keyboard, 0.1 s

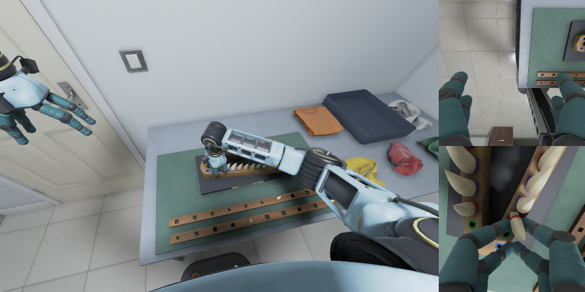R -11 607 351, 2 100 4, 51 2 -86, 7, tips 18 -6 128, 19 17 131, -19 6 130, -19 -3 130. L -380 282 268, 0 100 0, 98 0 21, 112, tips 19 66 131, 19 -66 131, -19 -66 131, -19 66 131. Base. Head -12 52. Camera 712, 0 79 61, 100 0 0

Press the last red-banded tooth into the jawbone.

R> r3 x7
